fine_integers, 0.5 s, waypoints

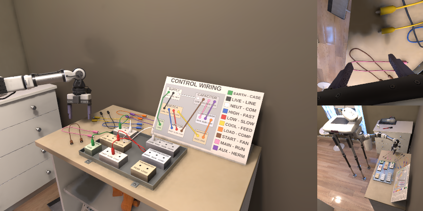R 752 70 55, -23 -13 -96, 49 -87 0, 90. Base. Camera 90 -835 560, 78 49 -39, 53 -85 1
75217,6951,5462,29449,7764,-3925,8965,0,0,0

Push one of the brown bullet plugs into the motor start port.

69897,937,10099,26338,10382,-7641,3618,6,-6,1
